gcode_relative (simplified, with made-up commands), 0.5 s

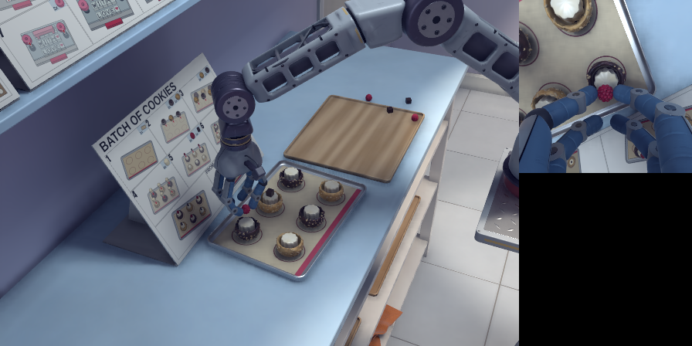R 841 423 944, 0 0 -100, 47 88 0, 15, tips 18 -15 147, 18 16 147, -18 13 146, -18 -11 146. Camera 328 1240 1743, 39 -69 -60, -88 -46 -5

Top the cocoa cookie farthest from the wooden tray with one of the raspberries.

G91 G1 X0.0 Y-0.2 Z-20.5 A0.0 B0.0 C0.0 S18.0
M100 (thumb) 0.0 -3.4 0.8
M100 (index) 0.0 3.8 0.6
M100 (middle) 0.0 1.2 0.8
M100 (ring) 0.0 -2.0 0.2
